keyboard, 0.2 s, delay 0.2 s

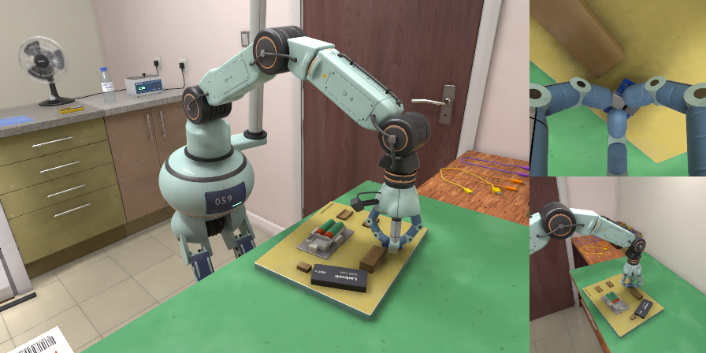R 255 459 657, 0 100 0, 30 0 95, 12, tips 0 -14 132, 13 6 132, -12 6 133. Camera 487, -2 40 92, 100 5 0

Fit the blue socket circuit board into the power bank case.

> a33 r9 w3 e4 x12
